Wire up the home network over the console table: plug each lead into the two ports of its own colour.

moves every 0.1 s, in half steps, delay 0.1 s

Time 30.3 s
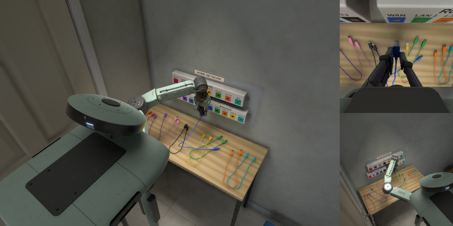C541 R536729517512598516581500441015e442688488

R520500528
R519500524500500500500
R515500516
R507500510
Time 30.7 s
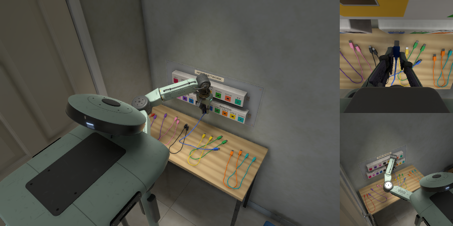C541 R539729522512598516581500441015e447689489

hold
hold
hold
hold
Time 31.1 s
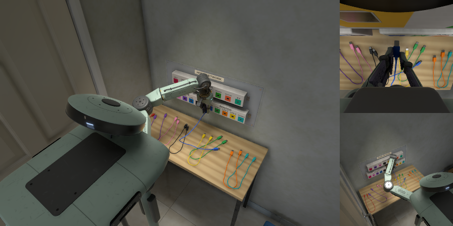C541 R540729523512598516581500441015e447689489

R505500506500498500500
R509500510499496501500e514492498
R512500513
R509498513
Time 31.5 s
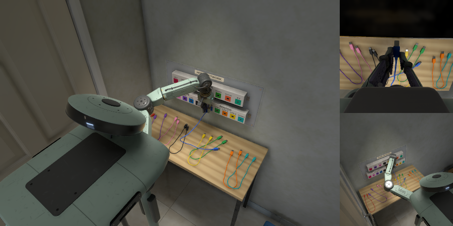C541 R541729524511598516582500443015e450688489

R505500509
R503500503501500499500
hold
hold
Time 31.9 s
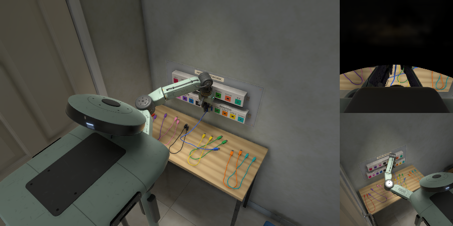C541 R542729526511598516582500443015e451688489

R505498506
R509500510
R508500512501500499500
R508500512503500497500
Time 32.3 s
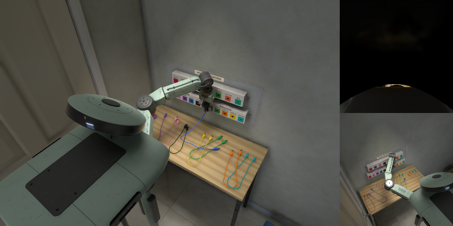C541 R543729527511598516582500443015e452688489

R509500513504500496500
R508500512
hold
R508500512503500497500
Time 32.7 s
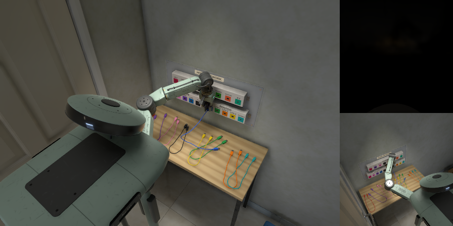C541 R543729527512598516582500443015e453689489

hold
hold
R504500504501500499500
R500500500500500500512
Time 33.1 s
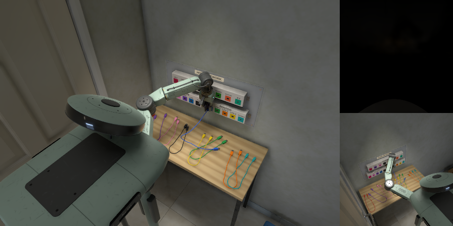C541 R543729527512598516583499443015e452689489

hold
R500500500
R499500501
hold
